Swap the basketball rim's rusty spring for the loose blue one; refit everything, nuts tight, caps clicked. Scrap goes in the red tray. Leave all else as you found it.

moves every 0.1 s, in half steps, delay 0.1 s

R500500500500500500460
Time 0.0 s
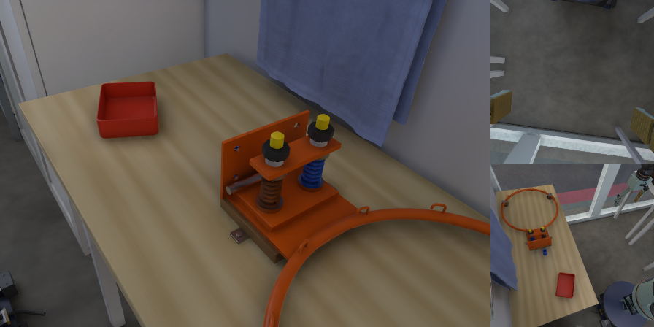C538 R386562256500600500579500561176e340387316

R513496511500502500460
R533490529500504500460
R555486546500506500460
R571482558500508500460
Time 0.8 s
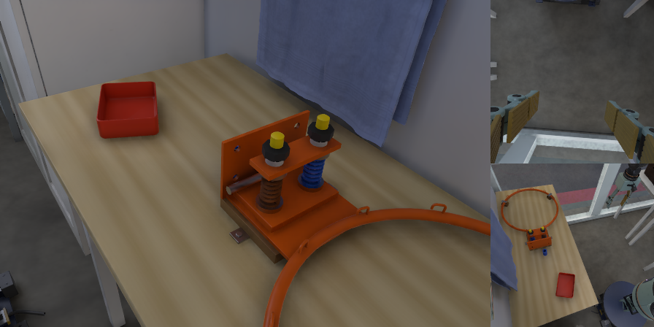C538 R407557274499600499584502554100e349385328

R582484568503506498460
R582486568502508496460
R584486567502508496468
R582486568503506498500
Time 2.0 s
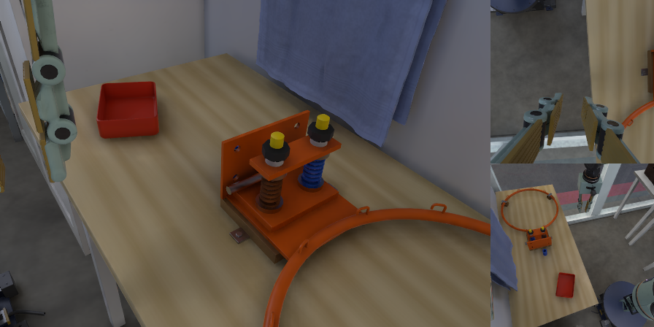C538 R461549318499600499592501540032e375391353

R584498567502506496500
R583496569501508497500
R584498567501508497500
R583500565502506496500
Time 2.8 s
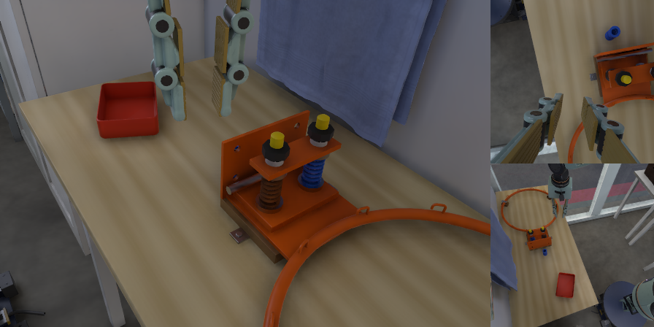C538 R493548344499600500595501530032e394403367

R500500500501502497500
hold
hold
hold
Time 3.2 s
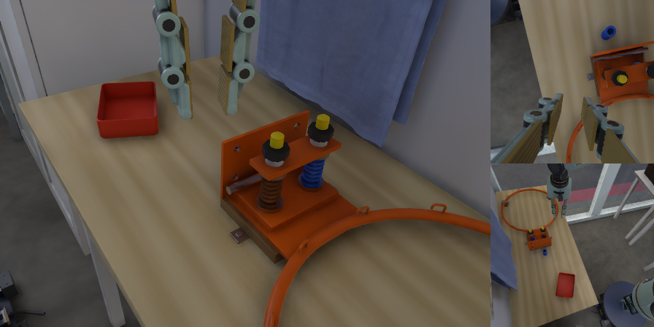C538 R493548344500600500596500529032e394403367

hold
R504500502
R519502517
R537508531
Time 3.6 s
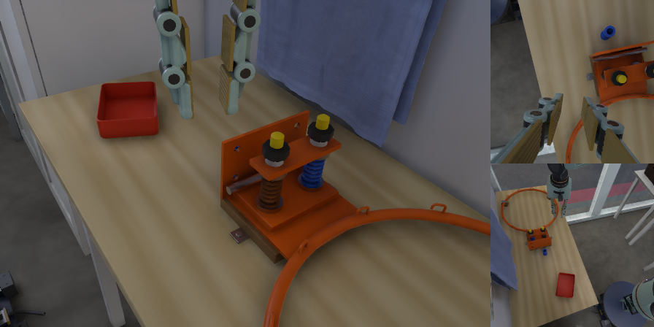C538 R494548345500600500596500529032e394403367

R555514546
R566518556
R569524561
R563532556
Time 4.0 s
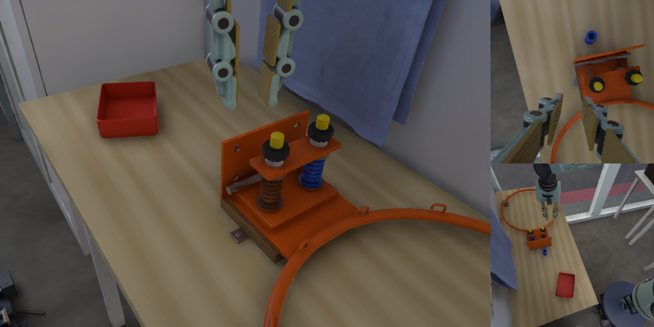C538 R506550355499600500596501529032e402410372

R550534540
R533530529
R515516514
hold
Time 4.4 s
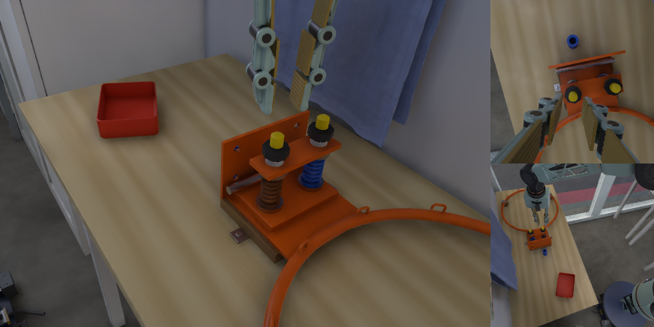C538 R515557364498600500596502529032e411420377

R499500498
hold
hold
hold
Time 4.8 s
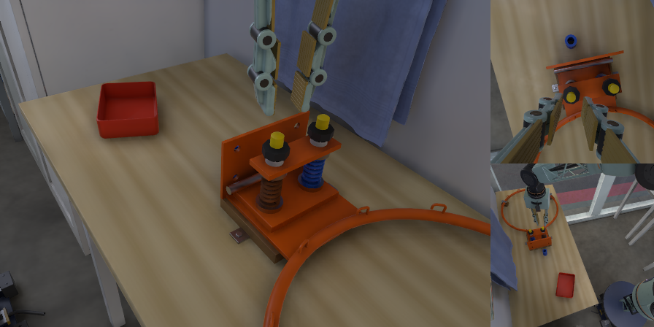C538 R516557364500600500596500529032e411420377

R499516498
R497534499
R497548499
R497546499
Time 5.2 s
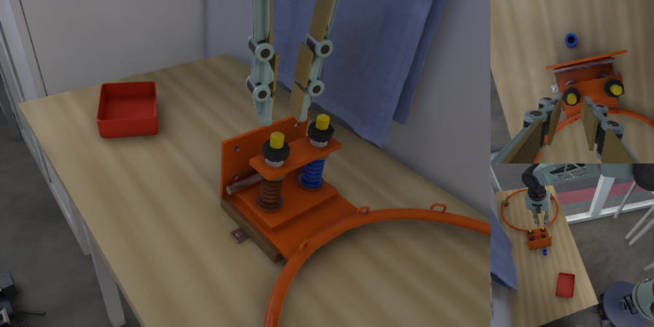C538 R515562364500600500596500529032e412421376

R500540500
R500532500
R500518500
hold
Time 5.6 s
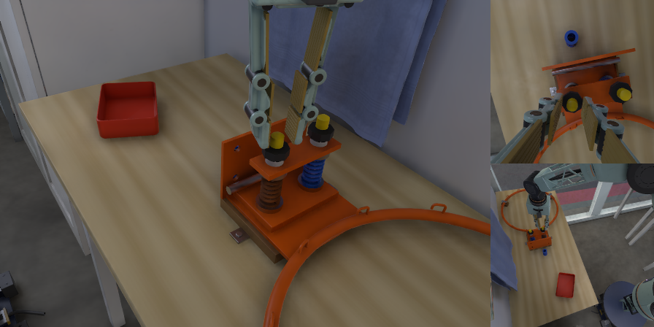C538 R515570364499600500596501529032e414425376

R500500500
hold
R500502500500500500467
hold
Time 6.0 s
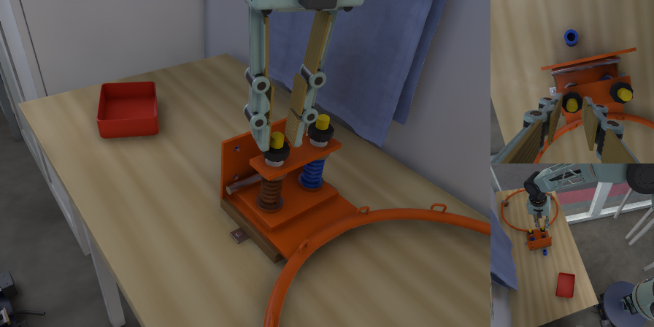C538 R515570363500600500596500529032e414425376

hold
hold
hold
hold
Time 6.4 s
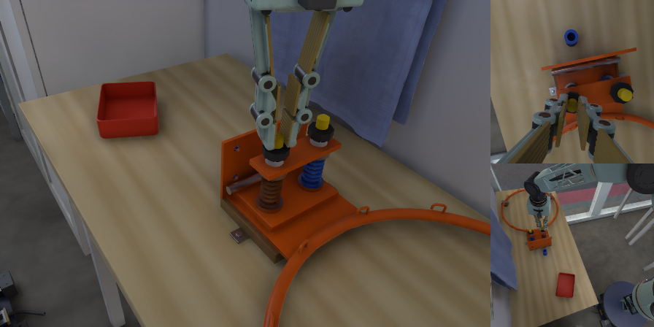C538 R515571363500600500596500529016e414425376

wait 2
R500484500
R500468500
R500458500
R497468499
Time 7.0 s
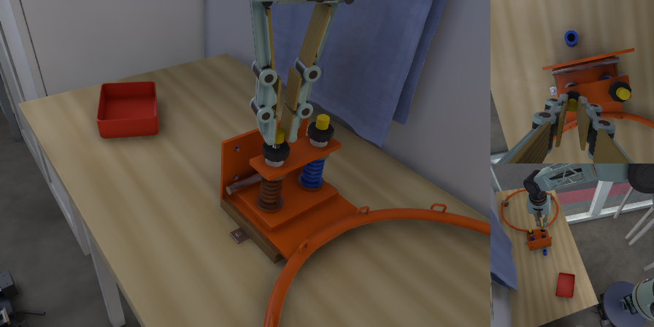C538 R515567363500600500596500529016e413424376

R480484493500508500500
R457500486500514500500
R433526477500516500500
R416540473501518502500
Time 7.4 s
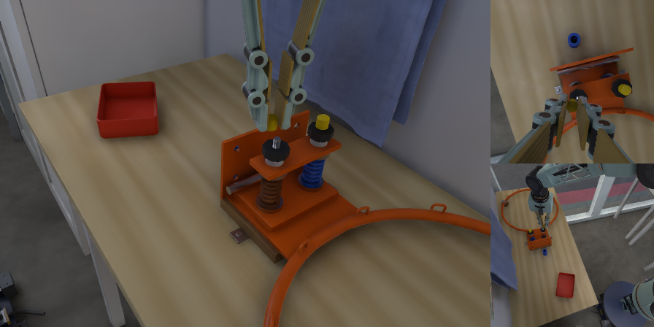C538 R511564362500600500597500524016e409419376

R411552471501518502500
R415560471501518502500
R421570473499518503500
R427576476499516503500
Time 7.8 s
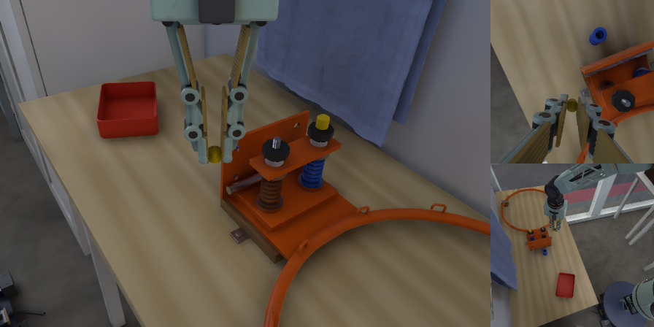C538 R492574356502600500599498511016e403412371

R437582479499516503500
R445588482499518503500
R460594487499518503500
R474590492498516501500
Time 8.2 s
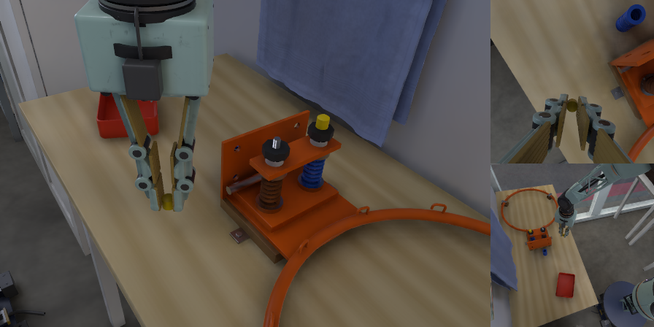C538 R478592351501600500600499498016e405416366

R486570496498514501500
R495544499500510500500
R499518498
R500506500
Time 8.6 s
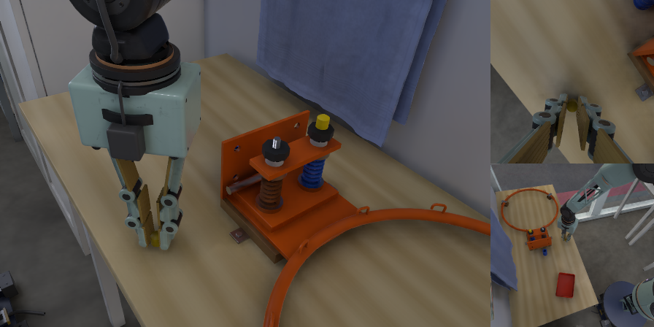C538 R475608350500600500599500487016e412424364

hold
hold
R500500500
hold
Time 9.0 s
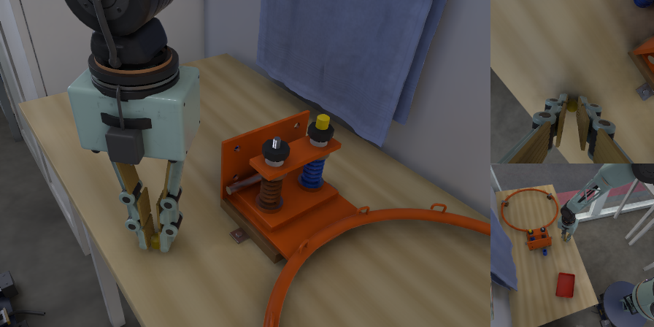C538 R475608350500600500599500487016e412424364

hold
hold
R500500500500500500517
hold
hold
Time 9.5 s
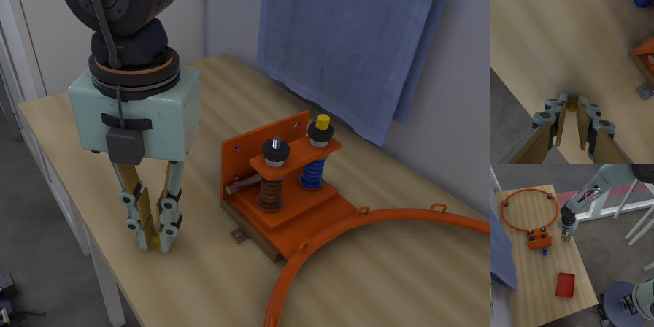C538 R475608350500600500599500487016e412425364

hold
hold
hold
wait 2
R500474500
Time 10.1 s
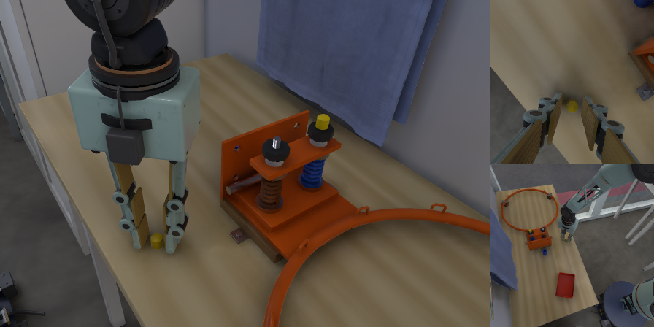C538 R475608350500600500599500487033e412425364

R503446501500504500500
R507418503500508500500
R514408508498512501500
R527402514498514501500
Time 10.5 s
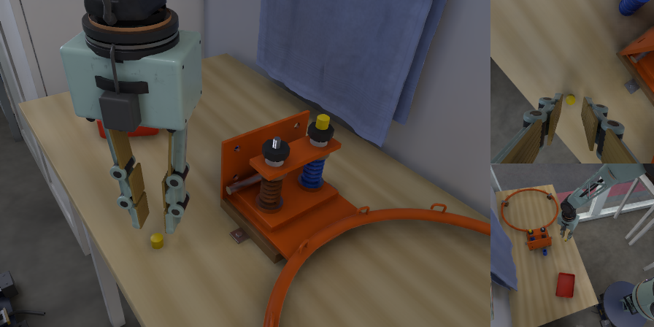C538 R476595350501600500599499483033e407418365

R542406519501514502500
R559418525501514502500
R570428533501514502500
R579440539501514502500
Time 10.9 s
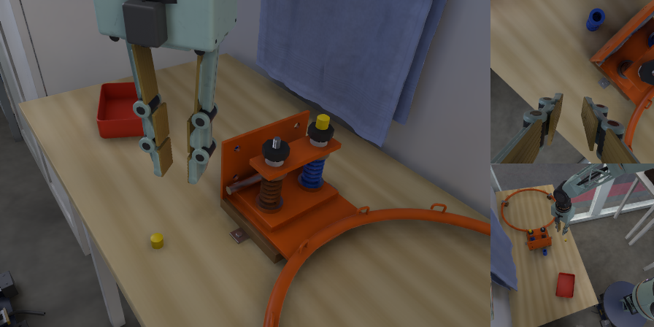C538 R486576355501600500596499473033e401410370

R586454540500516500500
R593464543500516500500
R597474545501514497500
R599486546501514497500
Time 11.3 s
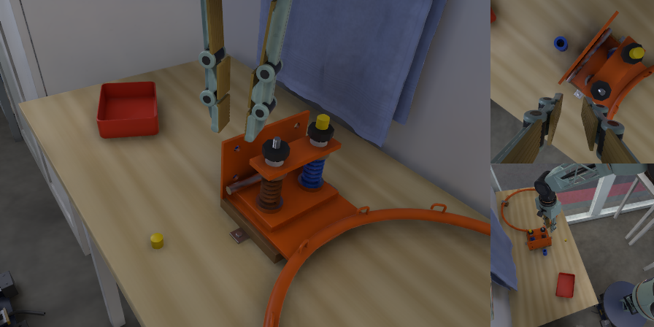C538 R504565363499600500592501462033e406414376

R599492546501514497500
R598500544501514497500
R590508542501514497500
R567518530500512496500
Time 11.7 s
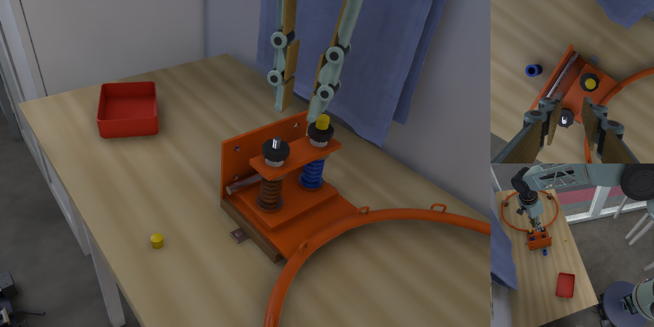C538 R525563373498600500588502452033e417429381

R541526518500510496500
R520532509501506495500
R507532503
R500522500
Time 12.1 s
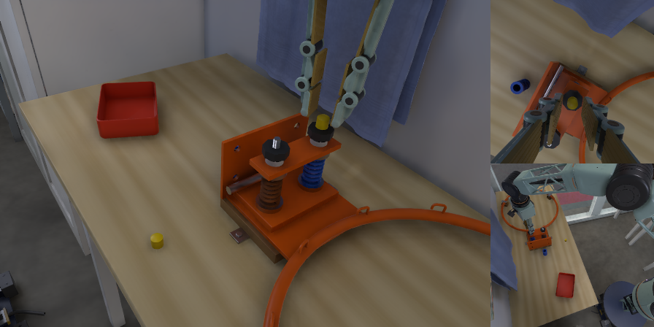C538 R532569376499600500585501447033e424439384

hold
R500500500
hold
hold
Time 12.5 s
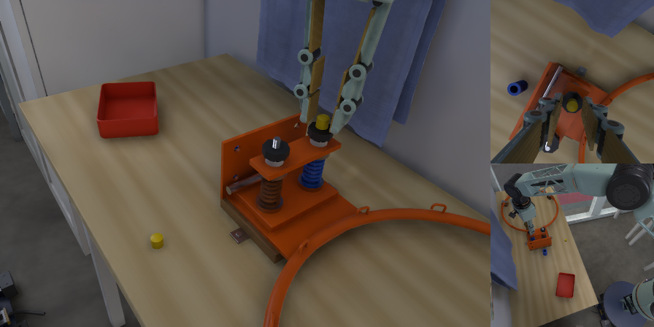C538 R532570376500600500585500447033e424439383

hold
R500500500500500500467
hold
hold
hold
